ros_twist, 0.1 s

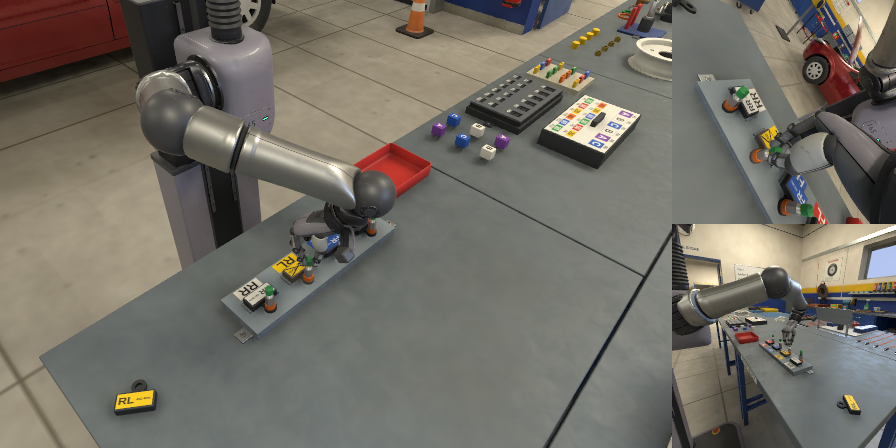R 452 -158 926, 0 0 -100, -95 -30 0, 5, tips 12 29 105, 20 46 106, 5 47 105, -9 35 48. Base. Camera 852 -548 1524, -49 55 -68, 72 69 4

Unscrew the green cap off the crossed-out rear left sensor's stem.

twist: {linear: {x: 0.001, y: -0.003, z: 0.000}, angular: {x: 0.06, y: 0.01, z: 1.98}}
gripper: {position: 0.000}
thumb: {thumb_x: 0.000, thumb_y: 0.000, thumb_z: 0.000}
index: {index_x: 0.000, index_y: 0.000, index_z: 0.000}
middle: {middle_x: 0.000, middle_y: 0.000, middle_z: 0.000}
ring: {ring_x: 0.000, ring_y: 0.000, ring_z: 0.000}
cmd_vel: {linear: {x: 0.000, y: 0.000}, angular: {z: 0.00}}
